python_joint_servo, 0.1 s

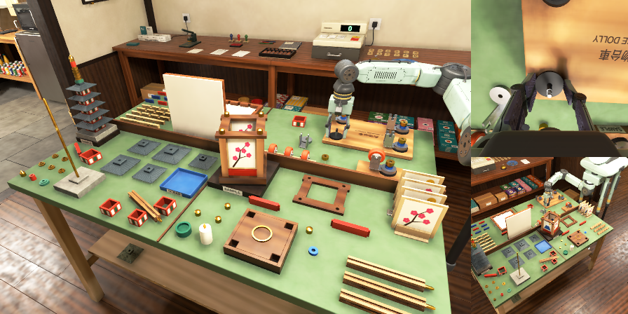R joints 91 98 -82 110 100 -95 114, 604 -267 39, 0 0 -100, -100 8 0, 49. Torso joints 596. Base. Camera 615 829 642, 30 -77 -56, -94 -33 -5
arm.servo_j([1.586, 1.706, -1.429, 1.913, 1.751, -1.656, 1.993])
arm.gripper.move(0.049)
torso.move(0.596)
base.move(0.000, 0.000, 0.000)

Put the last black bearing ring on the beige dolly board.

arm.servo_j([1.588, 1.708, -1.428, 1.921, 1.745, -1.653, 1.998])
arm.gripper.move(0.062)
